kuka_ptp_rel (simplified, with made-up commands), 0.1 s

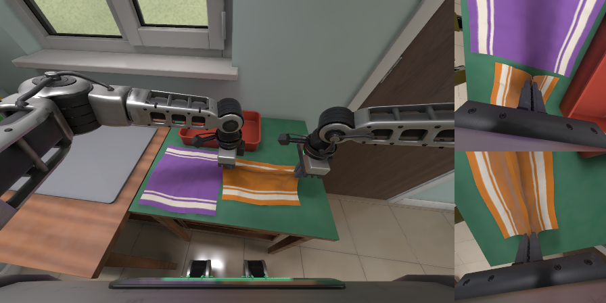R joints 94 57 -117 121 -102 68 -18, 365 -228 876, 3 0 -100, 99 -12 3, 2. L joints 82 14 -101 96 79 -78 -12, 397 -4 876, 4 0 -100, 99 -11 4, 2. Torso joints 434. Base. Head 0 51. Camera 115 0 1301, 62 0 -78, 0 -100 0

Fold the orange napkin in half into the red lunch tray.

R: PTP_REL {A1 2.01, A2 -3.39, A3 0.32, A4 -0.88, A5 0.70, A6 0.43, A7 2.57}
R: GRIP(1.7)
L: PTP_REL {A1 1.40, A2 3.50, A3 0.49, A4 1.92, A5 -0.47, A6 0.35, A7 -1.53}
L: GRIP(1.8)
